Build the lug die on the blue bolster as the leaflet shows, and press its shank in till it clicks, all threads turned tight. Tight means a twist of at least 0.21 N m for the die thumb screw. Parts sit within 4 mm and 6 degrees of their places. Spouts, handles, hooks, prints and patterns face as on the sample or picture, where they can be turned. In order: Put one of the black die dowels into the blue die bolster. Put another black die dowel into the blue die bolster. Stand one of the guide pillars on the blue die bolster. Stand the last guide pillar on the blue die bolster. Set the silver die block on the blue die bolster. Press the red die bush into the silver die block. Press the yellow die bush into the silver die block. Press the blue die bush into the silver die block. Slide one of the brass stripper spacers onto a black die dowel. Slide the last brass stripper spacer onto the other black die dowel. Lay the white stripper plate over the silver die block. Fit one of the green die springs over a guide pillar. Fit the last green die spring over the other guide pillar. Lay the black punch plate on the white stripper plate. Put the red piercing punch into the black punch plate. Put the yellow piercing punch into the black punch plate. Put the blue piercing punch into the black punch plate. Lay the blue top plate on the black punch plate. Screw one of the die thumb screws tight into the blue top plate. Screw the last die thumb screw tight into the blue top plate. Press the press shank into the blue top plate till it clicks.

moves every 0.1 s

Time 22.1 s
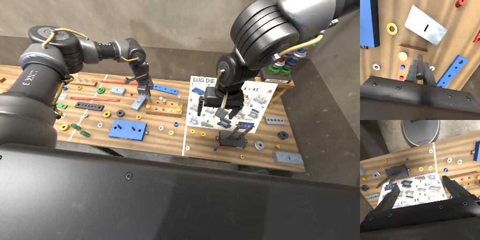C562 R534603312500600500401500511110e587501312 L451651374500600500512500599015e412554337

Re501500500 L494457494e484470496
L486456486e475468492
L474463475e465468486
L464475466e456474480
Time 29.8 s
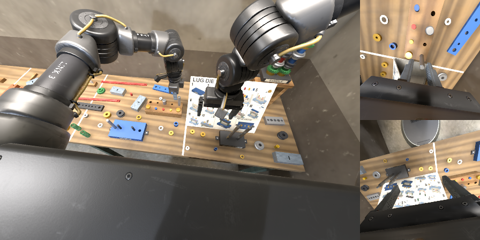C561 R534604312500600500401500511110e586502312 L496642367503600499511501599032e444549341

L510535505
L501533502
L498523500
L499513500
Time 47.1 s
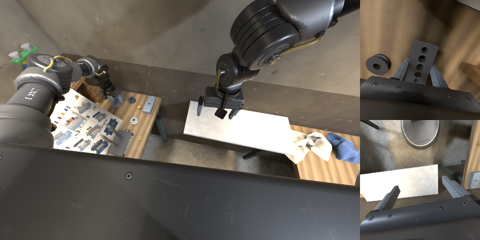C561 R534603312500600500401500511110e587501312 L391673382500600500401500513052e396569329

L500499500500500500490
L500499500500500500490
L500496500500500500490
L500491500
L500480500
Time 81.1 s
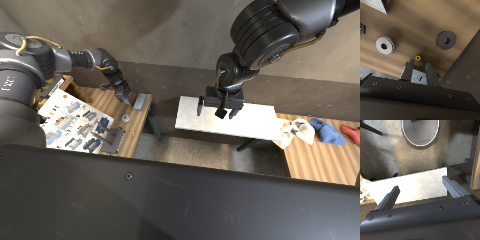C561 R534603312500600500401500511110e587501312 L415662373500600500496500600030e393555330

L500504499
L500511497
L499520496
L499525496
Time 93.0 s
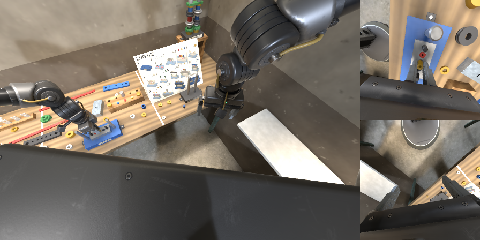C561 R534603312500600500401500511110e587501312 L386659319501600497452503588014e351553286

L501502501494500497500
L500502499494500496500
L500503499494500496500
L500503500
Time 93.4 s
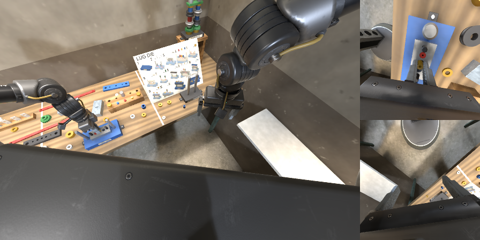C561 R534603312500600500401500511110e587501312 L386660319506599488453513587014e352553289

L499502502e501505501
L499501502501500501500e499506497
L498502502503500502500e498502496
L499501500507500503500
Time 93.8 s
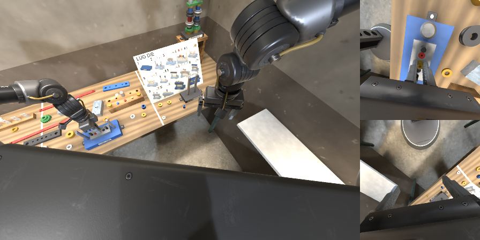C561 R534603312500600500401500511110e587501312 L385661319505599490453511588014e352555288

L500501500510500505500
L501502500508500505500
L501503499504500502500
L501503500
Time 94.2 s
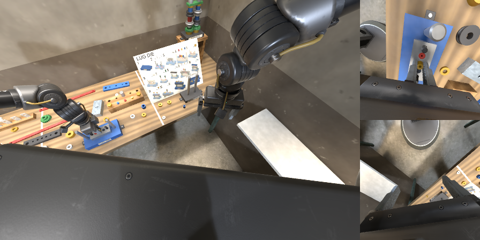C561 R534603312500600500401500511110e587501312 L386662319500600500452500588014e351555286

L500503499501500500500
hold
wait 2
L500502500
hold
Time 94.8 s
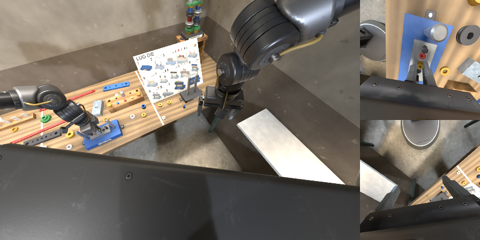C561 R534603312500600500401500511110e587501312 L386662319500600501453499588014e351555285

L500502500500500500510
L500502500500500500509
hold
hold
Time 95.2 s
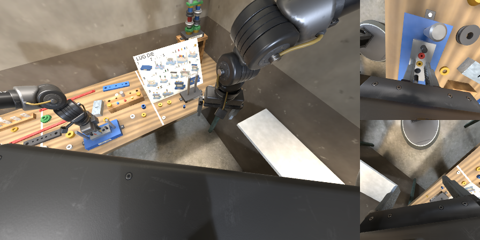C561 R534603312500600500401500511110e587501312 L386662320500600500452500588023e351555285

L500500499
L500496499
L500492499
L500489500
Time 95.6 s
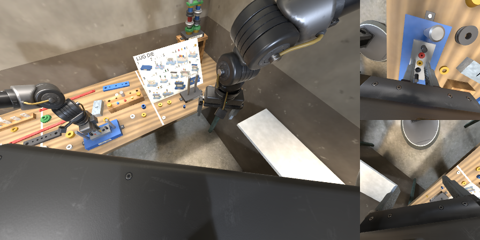C561 R534603312500600500401500511110e587501312 L386660319500600500453500588023e351554284

L501491500
L501495500
hold
hold
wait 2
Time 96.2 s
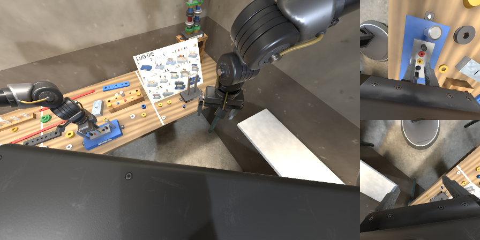C561 R534603312500600500401500511110e587501312 L386658319500600500453500588023e350554284

L500500499500500500476
hold
hold
hold
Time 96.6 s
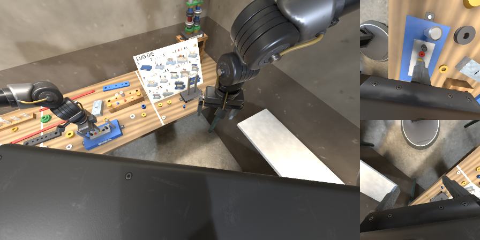C561 R534603312500600500401500511110e587501312 L386658319500600500453500588000e350554284

L500502500
L500506500
L500509500
L500510500
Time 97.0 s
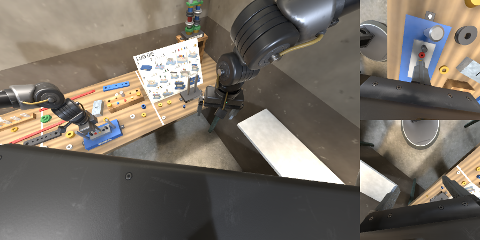C561 R534603312500600500401500511110e587501312 L386660319500600500453500588000e351554285

L501509500
L500508500
L500509500
L500510500
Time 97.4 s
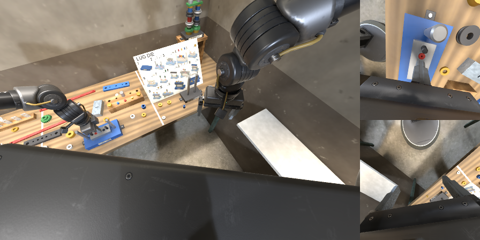C561 R534603312500600500401500511110e586501313 L385662320500600501452499588000e351555286

hold
hold
L500508500
L500504500
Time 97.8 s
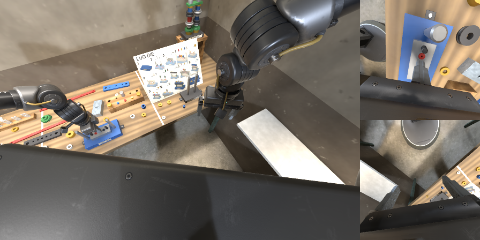C561 R534603312500600500401500511110e586501313 L385662320500600500452499588000e351555286

L500501500
hold
hold
hold
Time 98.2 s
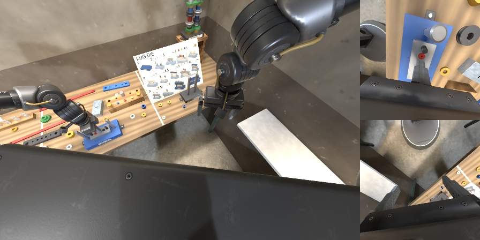C561 R534603312500600500401500511110e587501312 L386662319500600500452500588000e351555285

L501495500500500500530
L501487500
L503475501500499500500
L506464502
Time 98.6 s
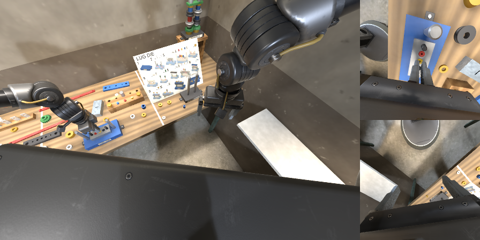C562 R534603312500600500401500511110e587501312 L386657319500600500452500588013e350553283

L516457505500498500500
L526457510
L539468516500498501500e516486535
L548481521e525489548
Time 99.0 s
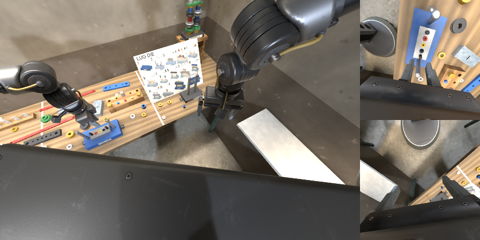C561 R534603312500600500401500511110e587501313 L396641324500600501450499587030e353549289

L553495522499498500500e533492553
L554503522499498500500
L554506522500498500500
L554507521
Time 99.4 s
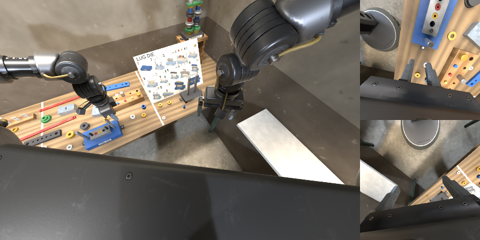C562 R534604312500600500401500511110e586501312 L415640331499600500448499585030e368548311

L554506521500498499500
L554506522
L554507522500498500500e550504534
L554507522501498500500e553504531
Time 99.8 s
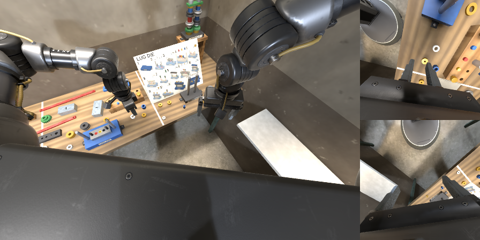C561 R534604312500600500401500511110e587501312 L437643341500600500446500584030e387550327

L554506522501498500500e552504526
L554506521e552507522
L553506521500498500500e554507519
L553506522e554508515
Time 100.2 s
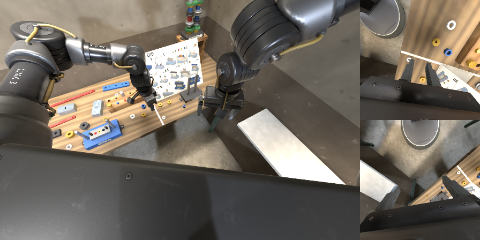C561 R534603312500600500401500511110e587501312 L462645351499600500443500582030e409551337

L554505523501498500500e555505511
L554507522501498499500e558506509
L554507522
L553508522500498500500
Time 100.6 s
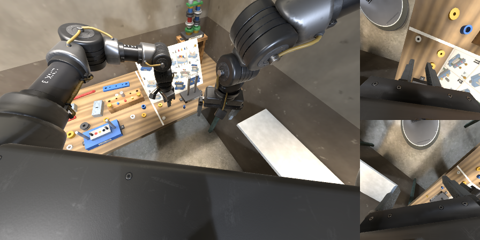C561 R534604312500600500401500511110e586502312 L484649360500600500441500581030e433555340

L553510521
L551514520501498500500
L541520517501498500500
L531525513
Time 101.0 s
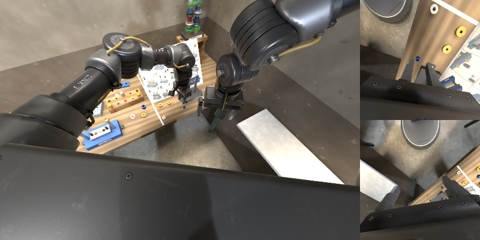C561 R534604312500600500401500511110e586501312 L504655369499600500439500579030e459561337

L516522508501499499500
L506517504
L499510502
hold
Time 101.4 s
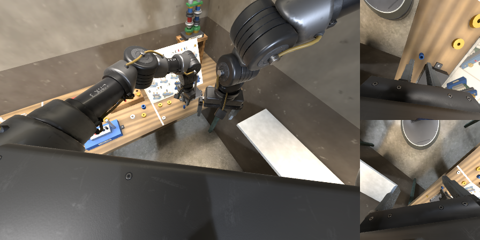C561 R534604312500600500401500511110e586501312 L509662371500600500438500579030e468567334

hold
hold
L499504500
L497511500
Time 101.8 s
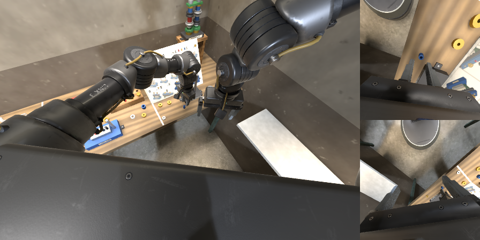C561 R534604312500600500401500511110e586502312 L509663371500600501438500579030e467567334

L496520499
L497525498
L498522499
L500515500
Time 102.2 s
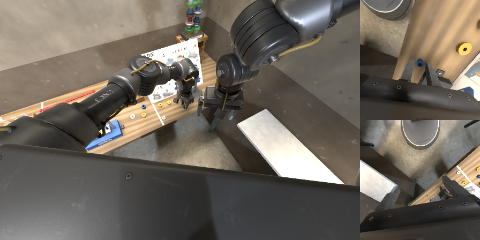C561 R534604312500600500401500511110e587501312 L508672370500600500438500579030e470573331

L500507500
hold
hold
hold
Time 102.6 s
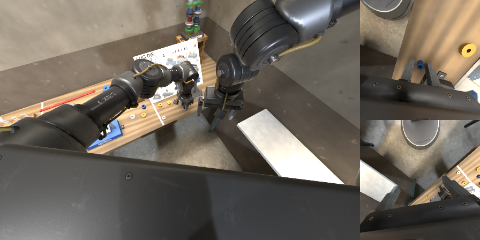C561 R534604312500600500401500511110e586502312 L507673370500600500438500579030e471575331

hold
L500500500500500500470
hold
hold
L500500500
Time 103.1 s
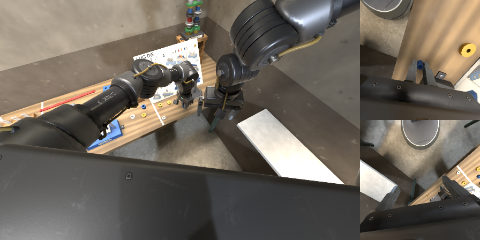C561 R534604312500600500401500511110e586502312 L507673371500600500438500579014e470575330

hold
hold
L500499500
L500494500
L499487500
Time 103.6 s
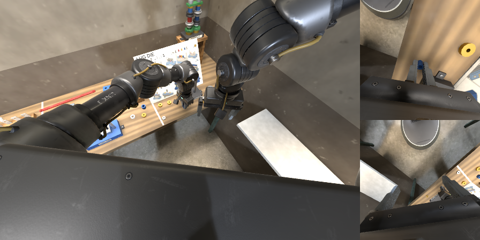C561 R534604312500600500401500511110e586502312 L507673371500600501438500579014e470574331

L498476499
L495466498499501500500e480472514
L488457495499502500500
L479454491
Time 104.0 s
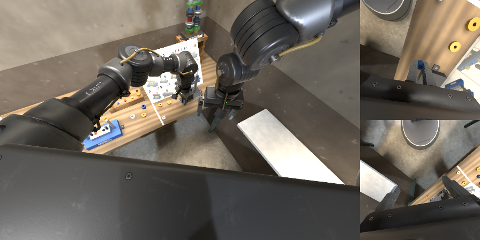C561 R534603312500600500401500511110e586501312 L505660370500600500439500579014e461564336

L469459487500502500500
L460467484e445470510
L452478480499502500500e444473507
L448487479499502500500e444479503
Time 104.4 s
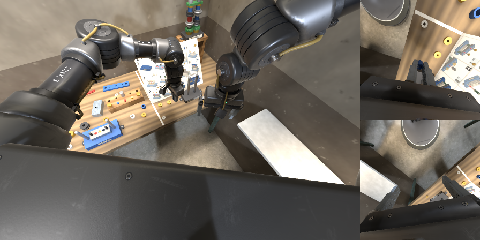C561 R534603312500600500401500511110e587501312 L493646365500600501441499581014e439551341

L448493478499502500500
L447494478
L447495478499502501500
L447495478
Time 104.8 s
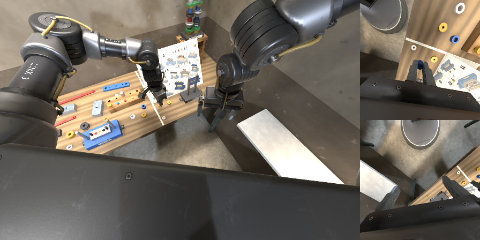C561 R534604312500600500401500511110e586501312 L471643356500600501443500582014e416548338

L448495478499502500500
L448495479e448493481
L448494479500502500500e449492478
L448494478e452492475
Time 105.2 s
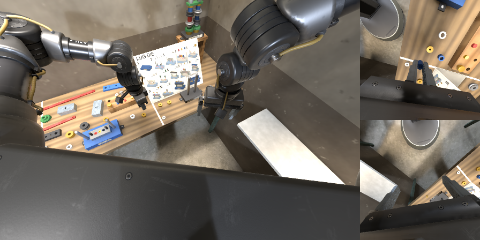C561 R534603312500600500401500511110e587501312 L447640346500600500445500584014e395545331

L448494478500502501500
L448495478499502500500
L448494479499502500500
L448495479
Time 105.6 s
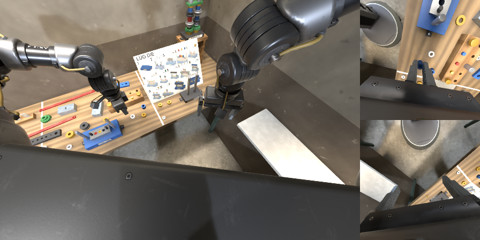C561 R534603312500600500401500511110e587501312 L426638336500600500448500585014e374543317

L448495479500502501500
L448497479500502501500
L450502479500502500500
L451511480500502500500
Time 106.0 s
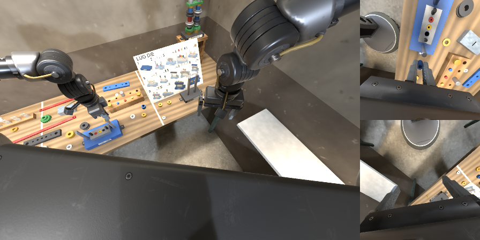C561 R534603312500600500401500511110e587501312 L405637328500600500450500587014e358545298

L459526483
L469538487500501501500
L482541493500501501500
L492537498
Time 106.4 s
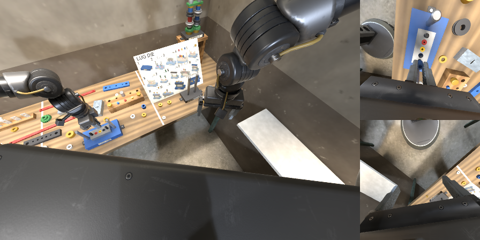C561 R534603312500600500401500511110e587501312 L391651322500600500452500588014e352551288

L498528500
L500518500
L501508499
hold
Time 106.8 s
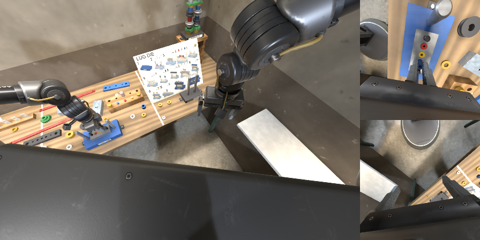C561 R534603312500600500401500511110e587501312 L390659322499600500452500588014e353554289

L501500500
hold
hold
hold
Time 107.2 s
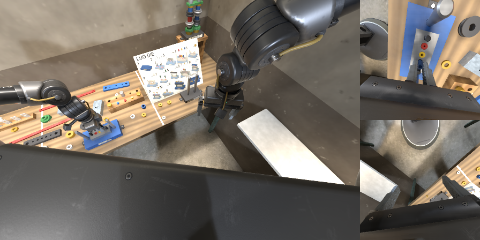C561 R534603312500600500401500511110e587501312 L391659322499600500452500588014e353554289

L500500499496500497500
L500501499492500495500
L501502499491500495500
L501503500493500496500
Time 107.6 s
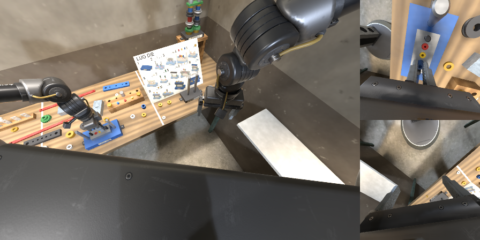C561 R534603312500600500401500511110e587501312 L391660322505600492452509587014e354555291

L500503501496500498500
L499502501
L499501501
L499501501502500501500e501498502
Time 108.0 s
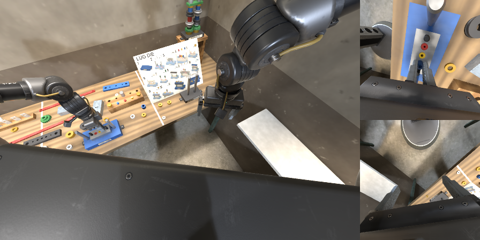C561 R534603312500600500401500511110e587501312 L390661322507599488452513587014e355555293

L499501501506501504500
L500501500510501506500
L501501499509500504500
L501502499505499502500
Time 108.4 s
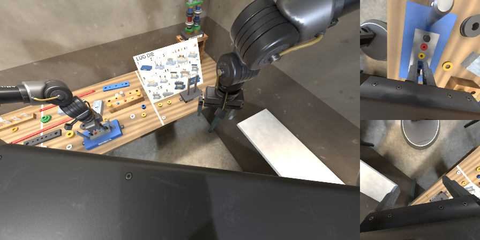C561 R534603312500600500401500511110e586501312 L390661322501600498453503588014e353555291

L500503499
L500504500
hold
hold
